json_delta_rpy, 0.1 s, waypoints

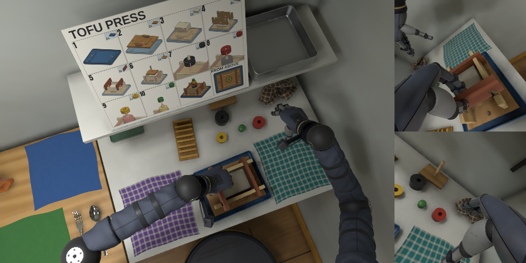R 551 -311 175, 0 0 -100, 100 0 0, 96, tips 15 -12 123, 21 106 124, 4 106 125, -13 107 122, -28 104 102. L 428 -33 162, -1 1 -100, -8 100 1, 7, tips 14 -34 124, 24 -56 126, 6 -57 125, -10 -43 56, -22 -42 51. Base. Camera 341 84 1180, 28 -11 -96, -33 -94 1

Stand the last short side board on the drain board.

{"right": {"position": {"x": -0.2, "y": 0.1, "z": 0.4}}, "left": {"position": {"x": 0.2, "y": -0.1, "z": -6.1}, "rotation": {"roll": -0.2, "pitch": -0.6, "yaw": 0.3}, "grip": 0.00, "thumb": {"thumb_x": 2.2, "thumb_y": -14.0, "thumb_z": -4.6}, "index": {"index_x": -1.1, "index_y": 6.9, "index_z": -2.3}, "middle": {"middle_x": -0.4, "middle_y": 6.0, "middle_z": -2.7}, "ring": {"ring_x": 0.6, "ring_y": 1.2, "ring_z": 0.9}, "little": {"little_x": 0.4, "little_y": 0.0, "little_z": 0.1}}, "base": {"forward": -0.8, "left": 0.0, "turn_left": 0.0}}
